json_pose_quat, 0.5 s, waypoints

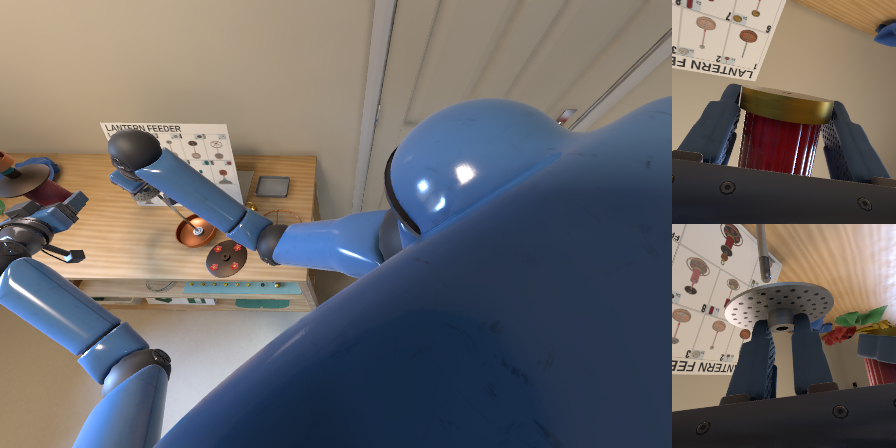R 712 15 1133, 64 23 -73, -34 94 0, 18. L 800 173 1128, 85 -36 -38, 38 92 0, 65. Base. Camera 77 -50 1584, 34 -37 -86, -73 -68 0
{"right": {"position": [0.712, 0.015, 1.133], "rotation": [0.363, -0.161, 0.915, 0.064], "gripper": 0.018}, "left": {"position": [0.800, 0.173, 1.128], "rotation": [0.547, 0.162, 0.814, -0.110], "gripper": 0.065}, "base": [0.000, 0.000, 0.000]}

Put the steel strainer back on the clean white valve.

{"right": {"position": [0.713, 0.007, 1.118], "rotation": [0.363, -0.157, 0.916, 0.064], "gripper": 0.012}, "left": {"position": [0.800, 0.174, 1.129], "rotation": [0.548, 0.161, 0.813, -0.110], "gripper": 0.054}}
